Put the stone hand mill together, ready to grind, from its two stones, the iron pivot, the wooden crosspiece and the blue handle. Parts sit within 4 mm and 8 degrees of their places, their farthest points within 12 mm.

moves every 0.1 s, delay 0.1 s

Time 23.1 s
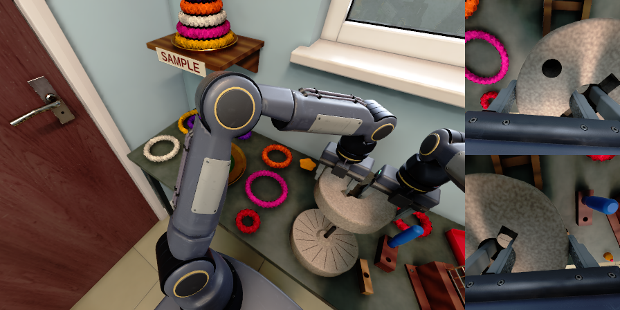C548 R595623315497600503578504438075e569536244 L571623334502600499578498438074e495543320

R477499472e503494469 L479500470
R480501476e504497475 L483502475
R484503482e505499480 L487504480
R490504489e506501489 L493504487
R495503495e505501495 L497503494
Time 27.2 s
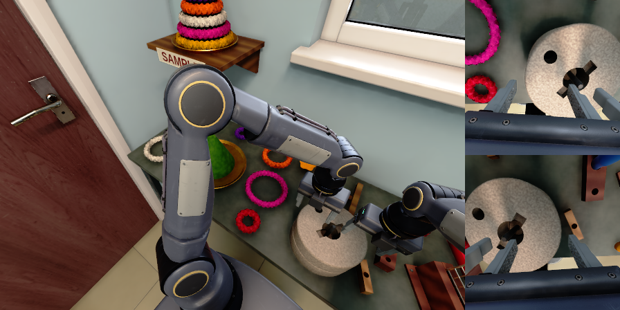C548 R585634298497600509581507442080e570534231 L558635320506600495578492438079e487540318

R513497484512488492500 L462488528
R513499484512488492500 L458490531
R513500484512489492500 L458492532
R513501484512488492500 L458494532
R513502484512488492500 L462497529
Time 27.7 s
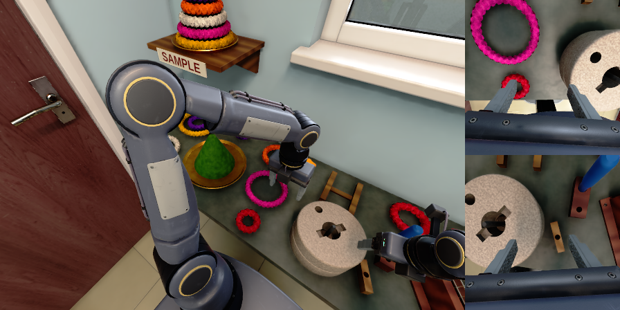C548 R593634290507595531592506462080e575535210 L538630336506600495578492438079e470537315

R512505485511490492500 L469501523
R508510489509492494500 L480505513
R505514493506495496500 L490505507
R503515496502498498500 L497502503
R501511498
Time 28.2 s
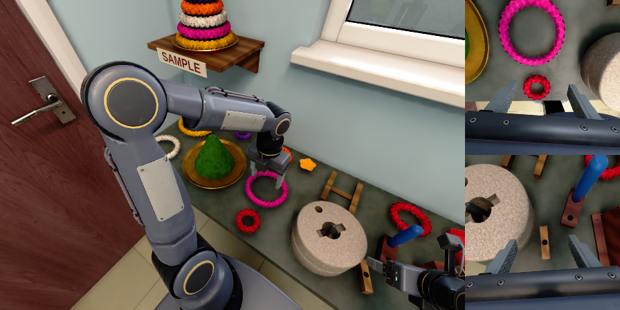C548 R597639285511588547597500477080e576538198 L527631345506600495578492438079e463537313

R500505499 L499500499
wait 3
R499499500500500500460
R499499500500500500460
R499499499500500500460
hold
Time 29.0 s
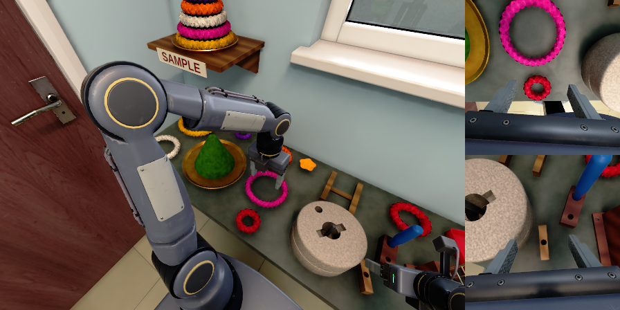C548 R598641285511588547597500477080e576537201 L526631345506600495578493438079e463537313

hold
R499500499500500500473
hold
hold
R499503500
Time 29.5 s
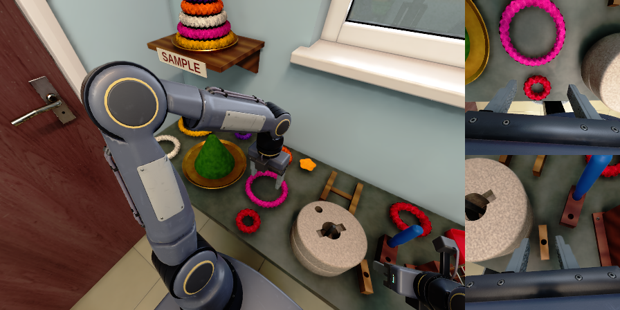C548 R597641285511588547597500477038e576537201 L526631345506600495578493438079e463537313

R499509500
R499517501
R499525501
R499530500
R500529499
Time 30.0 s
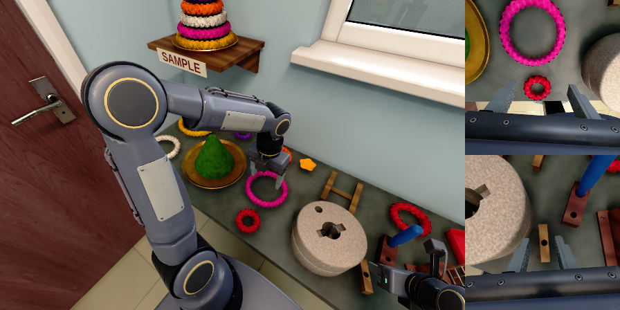C548 R597650285511588546597500477038e578535217 L527631345506600495578493438079e463537313

R500527498 L500499499
R499528498
R499527499
R499522499
R500515499
